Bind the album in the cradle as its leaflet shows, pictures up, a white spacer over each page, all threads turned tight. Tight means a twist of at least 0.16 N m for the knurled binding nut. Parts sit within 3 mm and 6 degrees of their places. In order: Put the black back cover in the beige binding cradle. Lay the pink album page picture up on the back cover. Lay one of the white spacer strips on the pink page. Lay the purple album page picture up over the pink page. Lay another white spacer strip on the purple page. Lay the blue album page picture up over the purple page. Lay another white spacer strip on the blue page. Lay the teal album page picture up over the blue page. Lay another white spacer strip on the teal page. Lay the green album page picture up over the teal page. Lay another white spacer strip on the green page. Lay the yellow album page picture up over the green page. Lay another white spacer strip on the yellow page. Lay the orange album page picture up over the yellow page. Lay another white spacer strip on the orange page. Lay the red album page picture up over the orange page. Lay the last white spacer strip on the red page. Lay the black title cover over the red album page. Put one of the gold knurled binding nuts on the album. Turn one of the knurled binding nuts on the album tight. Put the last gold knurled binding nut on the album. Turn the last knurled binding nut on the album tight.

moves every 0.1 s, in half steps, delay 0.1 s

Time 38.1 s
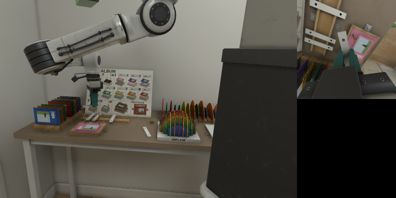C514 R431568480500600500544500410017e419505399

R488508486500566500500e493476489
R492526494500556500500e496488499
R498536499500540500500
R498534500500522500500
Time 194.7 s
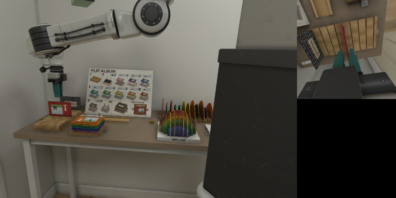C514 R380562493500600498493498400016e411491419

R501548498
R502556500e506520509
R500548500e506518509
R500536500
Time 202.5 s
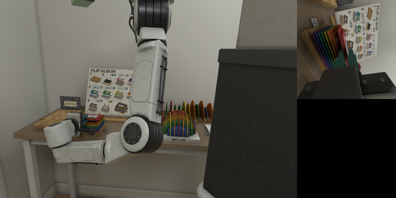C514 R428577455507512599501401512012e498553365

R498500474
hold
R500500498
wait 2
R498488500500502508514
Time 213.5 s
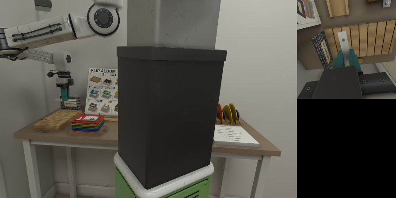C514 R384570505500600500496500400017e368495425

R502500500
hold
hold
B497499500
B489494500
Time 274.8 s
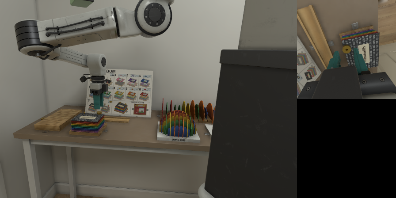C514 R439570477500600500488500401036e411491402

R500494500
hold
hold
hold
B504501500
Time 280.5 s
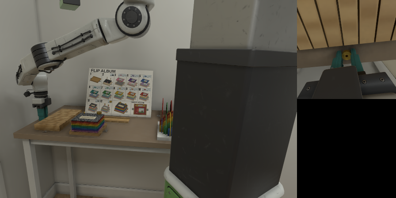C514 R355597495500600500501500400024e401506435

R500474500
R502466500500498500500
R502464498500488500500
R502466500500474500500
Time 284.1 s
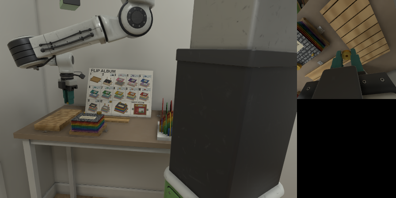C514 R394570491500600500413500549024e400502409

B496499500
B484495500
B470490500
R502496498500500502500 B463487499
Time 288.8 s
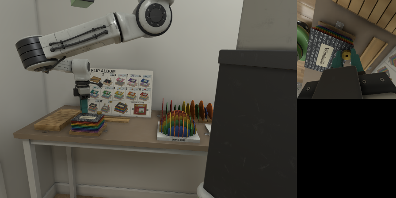C514 R419577478500600500458500591023e414502397

R500502500500616500500
R502502500500616500500
R502502500500616500500e492474510
R502502500500616500500
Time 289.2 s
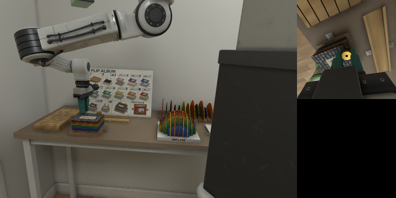C514 R419577478500600500538500593023e412497399

R500502500500616500500e492472512
R500502500500614500500
R500502498500614502500
R500502498500614502500e494476512
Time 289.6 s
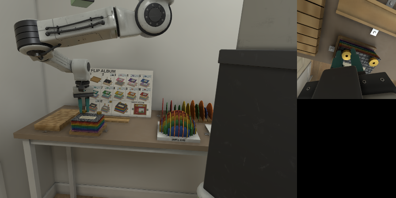C514 R419577478500600500594500535023e411491401

R500502498500616500500
R500502498500616500500
R500502498500614502500e496480511
R500502500500614502500e498494502
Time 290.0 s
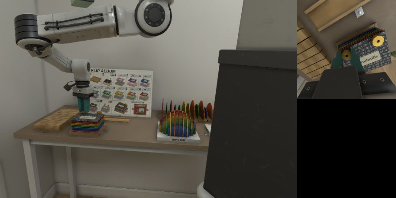C514 R419577478500600500589500454023e410487402

R500502500500616500500e502510498
R500502498500616500500
R500502498500614500500
R500502500500614500500e500500500
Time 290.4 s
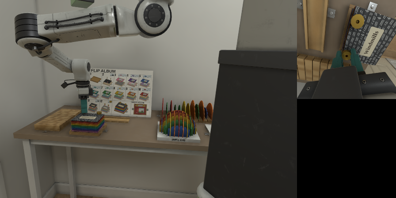C514 R419577478500600500527500404023e410487403

R500502500500614500500e503512493
R500502500502614500500
R500502500502614500500
R500502500500616500500
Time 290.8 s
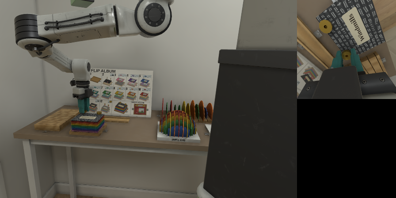C514 R419577478500600500448500415023e410487402

R500502500500608500500
R500502500500570500500
hold
hold
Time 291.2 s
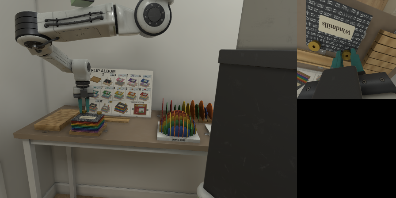C514 R419577478500600500408500461023e410485403

hold
R500500500500500500500
hold
hold
hold
R500500500500500500511
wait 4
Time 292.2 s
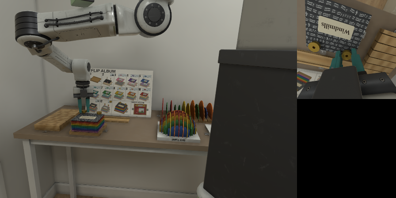C514 R419577478500600500408500462031e410485403

hold
R500500500500482500500
R502500500500442500500
R502502500500408500500
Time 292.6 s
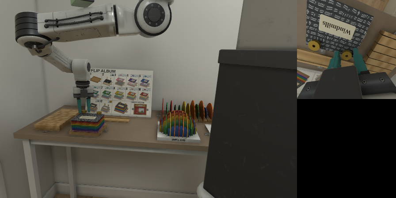C514 R419578478500600500409500458034e410485403

R500502500500394500500e504518489
R500500500500392500500
R500498500500390500500
R502500500500390500500e505518493
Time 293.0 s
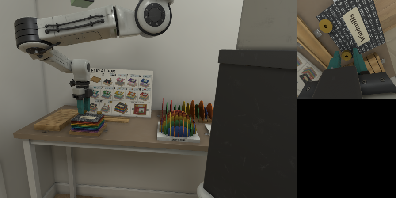C514 R419578478501600500468500405034e410489402

R500500498500392502500
R500500500500392500500
R500500502500390500500e506524492
R500500500498390500500
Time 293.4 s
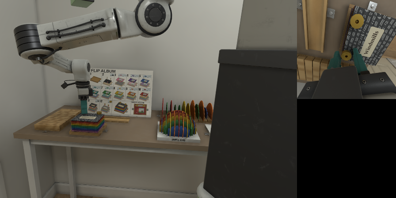C514 R419578478500600500545500411034e412494399

R502498500500392500500
R500498500500392500500e508524492
R500500500500390500500
R500500500500390500500
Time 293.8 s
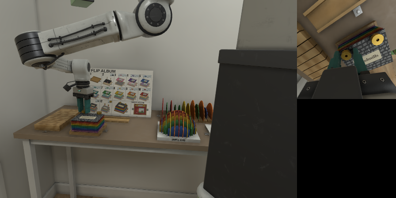C514 R419578478500600500595500468034e413499398

R502500500500392500500e511528493
R500500500498392500500
R500500500500390500500
R500500498500390500500e515534493
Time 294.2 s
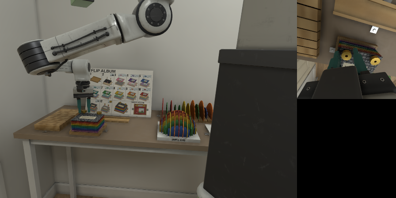C514 R419578478500600500593500536034e416505397

R500498500500392500500
R500500500500392500500
R502500500500390500500e518536498
R500500500500390500500
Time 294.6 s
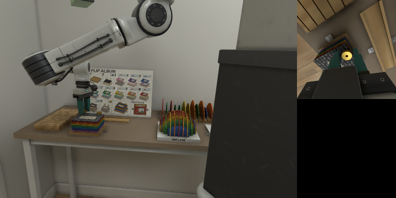C514 R419578478500600500531500595034e419513395

R500500500500392500500
R500500500500392500500e523538501
R502498500500392500500
R500498500500392500500
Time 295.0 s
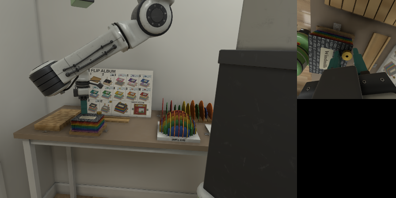C514 R419578478500600500455500589034e424521395

R500500500500390500500e528540506
R500500500500406500500
R500500500500448500500
hold
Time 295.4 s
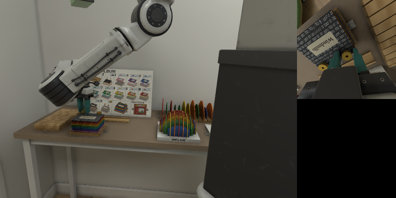C514 R419578478500600500408500539034e429529396

hold
R502500500500500500481
hold
hold
hold
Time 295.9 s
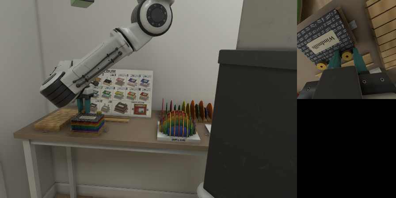C514 R419578478500600500407500536034e430530396

hold
hold
R500498500500516500500
R500498500500558500500e481474496
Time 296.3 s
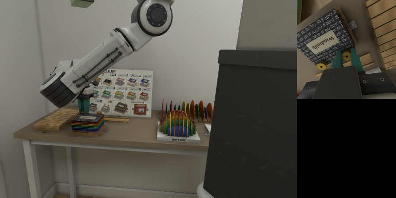C514 R419578478500600500407500537023e430530396

R500500500500594500500
R500498500500608502500e468454495
R500498500500610502500
R502500500500612500500
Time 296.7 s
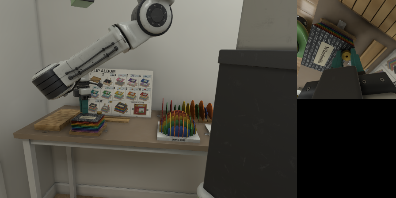C514 R419578478500600500441500580023e425524395

R502500500500612500500e476458501
R502500500500610500500
R502500500500610500500
R502500500500612500500e480460503
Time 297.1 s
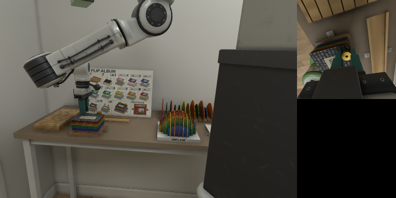C514 R419578478500600500526500597023e420515395

R502500500500612500500
R502500498500610500500
R502500498500610500500e484466504
R502500498500612500500
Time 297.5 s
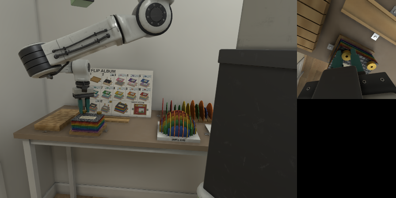C514 R419578478500600500587500549023e417507396

R502500500500612500500
R500500500500610500500e487466507
R500500498500610500500
R500500498500612500500
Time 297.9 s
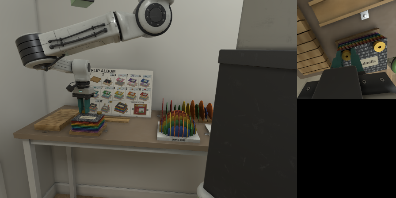C514 R419578478500600500596500471023e414501398

R500500500500612500500
R500498500500610500500e492472508
R500498500500610500500
R500500500500612500500
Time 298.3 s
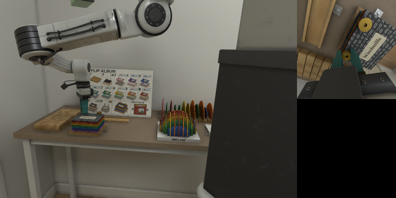C514 R419578478500600500546500411023e412495400

R500500500500612500500e494476508
R500500500500612500500
R500500500500610500500
R500498500500610500500e495480507
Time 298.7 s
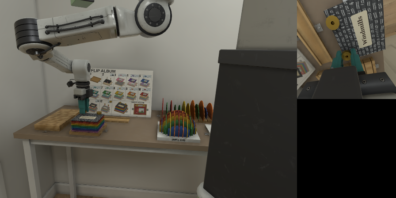C514 R419578478500600500477500403023e411490401

R500498500500610500500
R500500500500612500500e496478509
R500500500500596500500
R500498500500554500500
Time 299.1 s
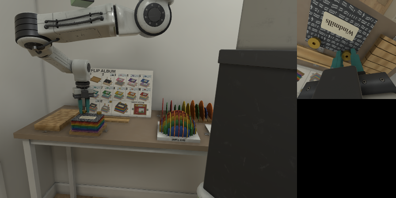C514 R419578478500600500410500456023e410486403

hold
hold
R502498500500500500511
hold
hold
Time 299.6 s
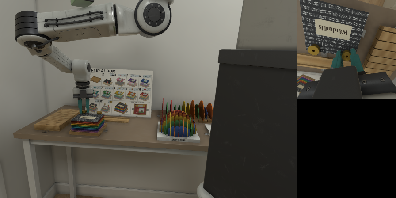C514 R419578478500600500405500470023e410485403

hold
R500500500
hold
R500500500500496500500
